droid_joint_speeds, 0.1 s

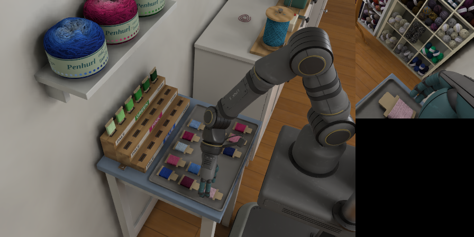R joints -27 21 -10 130 -112 -46 53, 317 204 37, -12 3 -99, 1 100 3, 43, tips 13 11 105, 18 67 105, 3 67 106. Torso joints 541. Base. Camera 184 726 922, 28 -61 -74, -91 -42 0

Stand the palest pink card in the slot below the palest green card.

[0.04, 0.25, 0.06, -0.06, 0.20, 0.07, -0.24, 0.46, 0.000, 0.000, 0.000, 0.000, 0.000, 0.000, 0.000, 0.000, 0.000, -0.001, 0.000, 0.000, 0.00]
